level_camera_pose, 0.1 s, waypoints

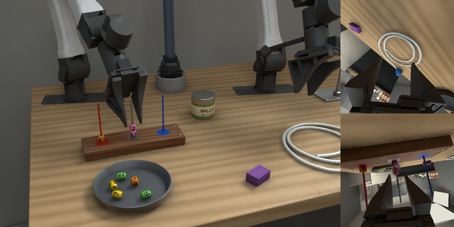R -92 410 786, 38 58 -73, 89 0 46, 34. L 329 367 865, 4 84 -53, 68 37 63, 75. Camera 1277, 0 45 89, 100 1 0
R477602447538558427589500546034 L582592466504584447568537563075

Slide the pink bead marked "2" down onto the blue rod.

R477604447537558427589500546034
